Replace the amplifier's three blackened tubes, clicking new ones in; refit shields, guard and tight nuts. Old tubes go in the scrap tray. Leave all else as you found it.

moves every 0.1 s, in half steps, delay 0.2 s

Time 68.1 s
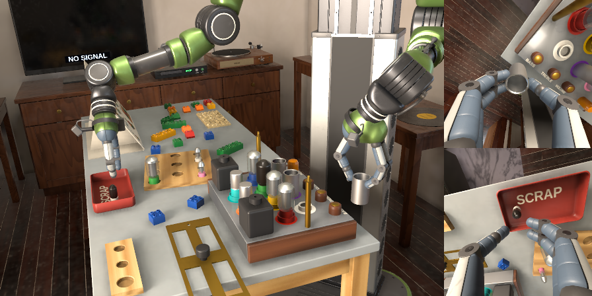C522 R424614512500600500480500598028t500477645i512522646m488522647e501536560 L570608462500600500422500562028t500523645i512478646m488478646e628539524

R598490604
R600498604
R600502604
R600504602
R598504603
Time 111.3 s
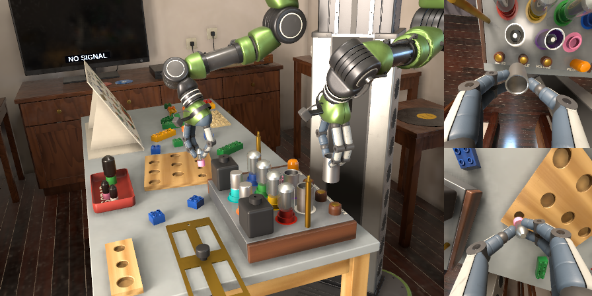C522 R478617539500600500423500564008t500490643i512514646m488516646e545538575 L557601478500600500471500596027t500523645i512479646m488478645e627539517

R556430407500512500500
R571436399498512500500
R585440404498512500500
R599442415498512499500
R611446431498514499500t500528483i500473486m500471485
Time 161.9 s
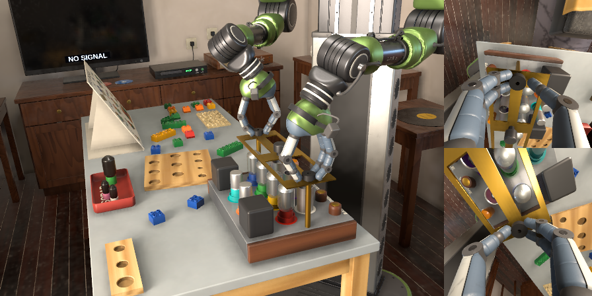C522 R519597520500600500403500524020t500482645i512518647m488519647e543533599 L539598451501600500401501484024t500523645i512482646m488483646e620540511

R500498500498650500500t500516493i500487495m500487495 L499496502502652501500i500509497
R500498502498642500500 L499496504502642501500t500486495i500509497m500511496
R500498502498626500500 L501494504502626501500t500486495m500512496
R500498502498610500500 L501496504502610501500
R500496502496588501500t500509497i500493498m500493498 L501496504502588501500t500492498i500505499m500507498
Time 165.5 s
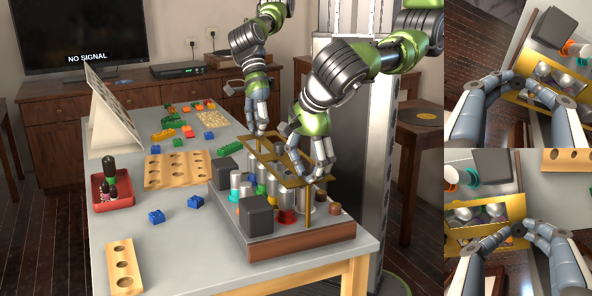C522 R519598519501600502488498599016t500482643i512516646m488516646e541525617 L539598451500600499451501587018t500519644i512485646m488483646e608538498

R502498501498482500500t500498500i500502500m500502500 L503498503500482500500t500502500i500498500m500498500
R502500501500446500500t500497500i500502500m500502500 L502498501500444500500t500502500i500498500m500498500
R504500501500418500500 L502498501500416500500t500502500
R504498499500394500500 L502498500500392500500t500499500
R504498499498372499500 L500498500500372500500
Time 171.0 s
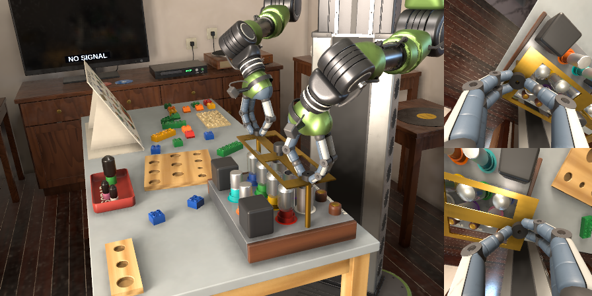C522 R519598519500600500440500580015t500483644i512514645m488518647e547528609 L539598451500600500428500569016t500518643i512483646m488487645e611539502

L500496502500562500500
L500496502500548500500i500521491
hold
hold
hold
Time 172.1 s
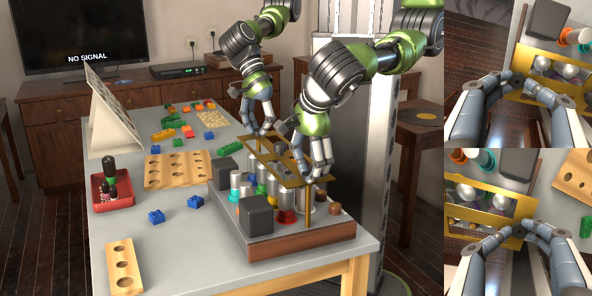C522 R518598519500600500439500579016t500483644i512514645m488518647e547528609 L539598451500600500456500590016t500518643i512483646m488487645e607538498

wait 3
R502498501t500518492i500487495 Lt500481492m500512495
Rt500509497i500494498m500488496 L500498502t500491497i500510497m500506498
R502496501t500499500i500501500m500500501 Lt500501500i500500501m500499500
Rt500498500i500502500m500501500 L500498502500504500500t500502500i500499500m500498500
R502496501500504500500t500497500i500503500m500502500 L500496502t500503500i500498500m500497500
R502484501t500497500i500503500m500503499 L500484502t500503500i500497499m500497500
R500466502t500493500i500509500m500507499 L500464502500498500500t500507500i500493499m500490500
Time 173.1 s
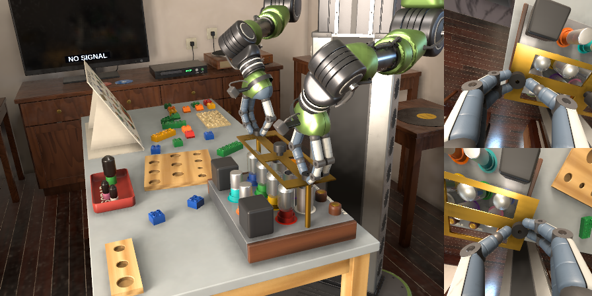C522 R519597519500600500439500579021t500480644i512517646m488521647e547528609 L539598451500600500456500590021t500521644i512481647m488485646e607538498

R500436502t500494501i500511500m500507499 L500434502500490500500t500505501i500492499m500488500
R501408504t500495501i500508500m500504500 L502406501500478500500t500504501i500495500m500491500
R503382503t500497501i500503501 L502382501500470500500t500502501i500498501m500496501
R503370503 L500370502500464500500
R503378503 L500380502500466500500
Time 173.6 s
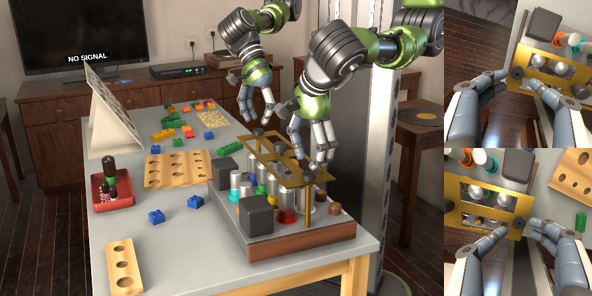C522 R519585519500600500440500580037t500473645i512527646m488527647e547528610 L539585451500600500448500586037t500527645i512473646m488473646e608538498

R503400503 L500400502500472500500
R503436503 L500434502502482500500
R502466501
hold
L502496501500498500500
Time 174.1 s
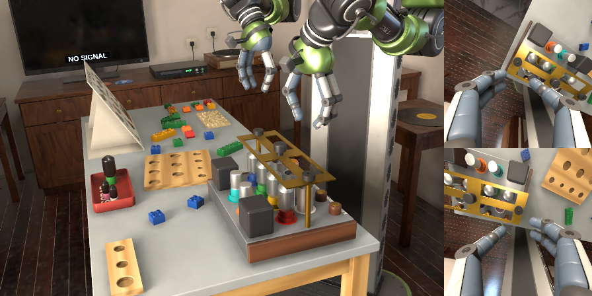C522 R519567519500600500440500580038t500472645i512527647m488527647e546528609 L539567451500600500434500575038t500527645i512473647m488473647e607538497

L502498501
hold
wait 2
R500502502
hold
hold
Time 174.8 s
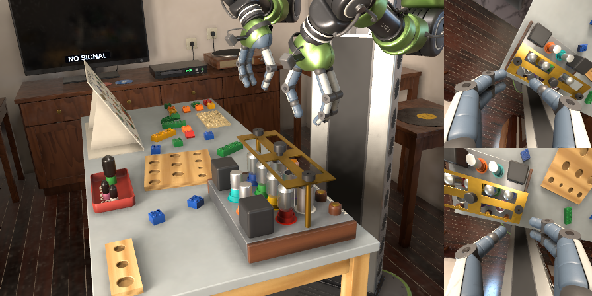C522 R519566519500600500440500580037t500472645i512527647m488527647e546529609 L539566451500600500434500575038t500527645i512473647m488473647e607538497

hold
hold
hold
hold
hold
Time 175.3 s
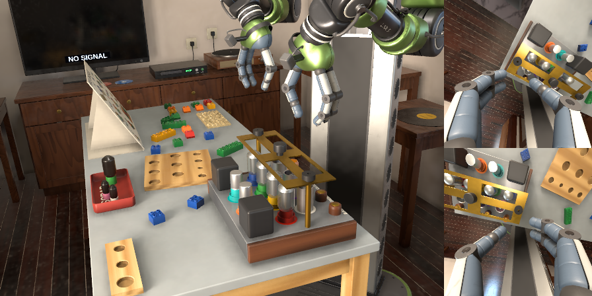C522 R519566519500600500440500580037t500472645i512527647m488527647e546529609 L539566451500600500434500575038t500527645i512473647m488473647e607538497

hold
hold
hold
hold
hold
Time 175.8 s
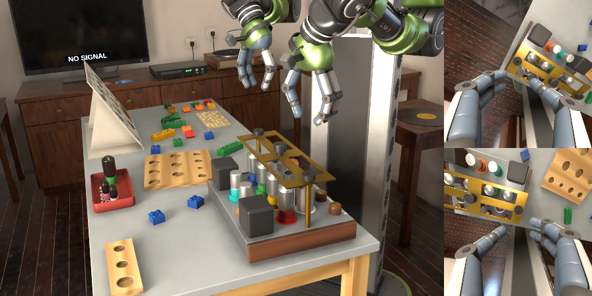C522 R519566519500600500440500580037t500472645i512527647m488527647e546529609 L539566451500600500434500575038t500527645i512473647m488473647e607538497

done
